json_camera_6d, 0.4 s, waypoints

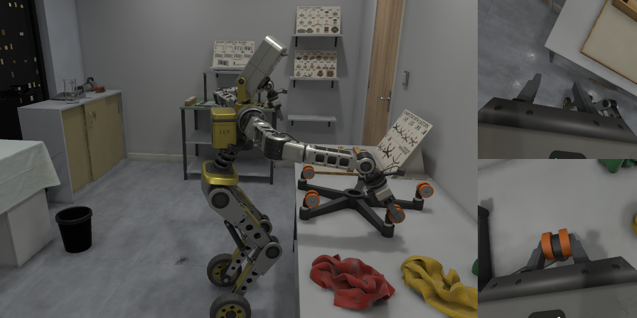R 522 182 1233, 56 81 18, -13 30 -94, 42. L 252 -253 2249, 37 87 33, 12 31 -94, 62. Base. Camera 634, 0 -95 -31
{"right": {"position": [0.522, 0.182, 1.233], "rotation": [0.821, -0.501, -0.275, -0.132, 0.301, -0.944], "gripper": 0.042}, "left": {"position": [0.252, -0.253, 2.249], "rotation": [0.922, -0.387, -0.004, 0.124, 0.305, -0.944], "gripper": 0.062}, "base": [0.000, 0.000, 0.000]}

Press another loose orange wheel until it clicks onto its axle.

{"right": {"position": [0.519, 0.178, 1.233], "rotation": [0.823, -0.495, -0.278, -0.134, 0.306, -0.943], "gripper": 0.062}, "left": {"position": [0.252, -0.253, 2.249], "rotation": [0.922, -0.387, -0.004, 0.124, 0.305, -0.944], "gripper": 0.062}, "base": [0.000, 0.000, 0.000]}
